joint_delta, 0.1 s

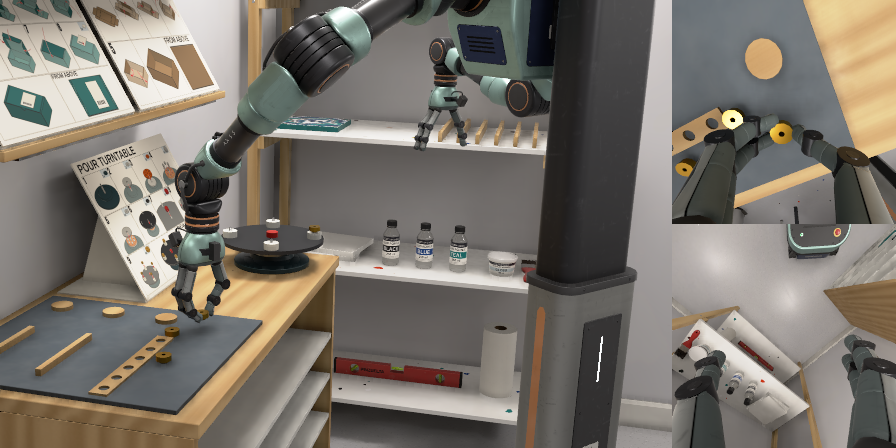R joints 36 3 74 3 -110 -91, 591 -260 228, 0 0 -100, 0 100 0, 126, tips 0 -75 146, 12 74 147, -12 74 147. L joints -40 65 78 75 -46 86, 217 618 43, 1 0 -100, 20 -98 0, 14, tips 0 16 144, 12 -14 146, -12 -17 147. Torso joints 936. Base. Camera -1156 1301 595, 79 -56 -25, -57 -82 3

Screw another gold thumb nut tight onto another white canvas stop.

R500500499500500500500t500500500i500500500m500500500 L463551561506513572486t500477488i500518492m500520492 B500500500
